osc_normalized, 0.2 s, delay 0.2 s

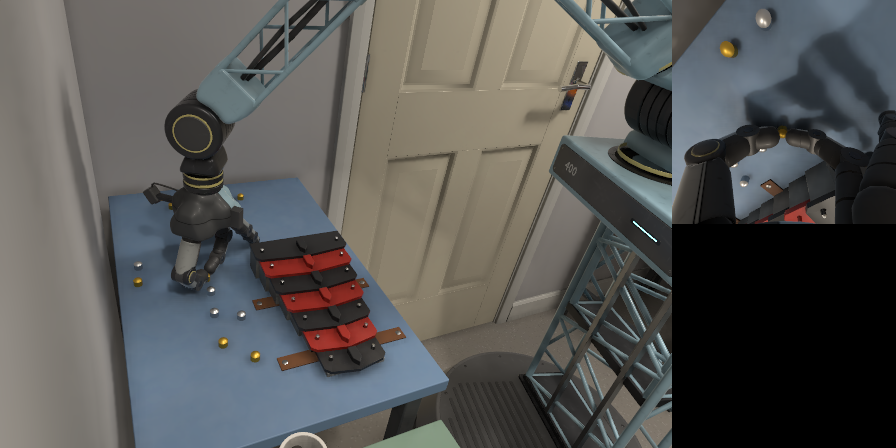R 820 0 9, 1 0 -100, -43 -90 0, 6, tips 0 -18 157, 30 121 160, 0 12 159, -30 122 160. Camera 743 665 555, -17 -83 -54, -99 13 11

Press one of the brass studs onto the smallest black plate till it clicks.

[-0.023, 0.017, 0.210, 0.001, -0.002, 0.069, 1.00, 0.000, 0.014, -0.006, 0.000, -0.030, 0.020, 0.000, -0.010, -0.009, 0.000, -0.035, 0.024]
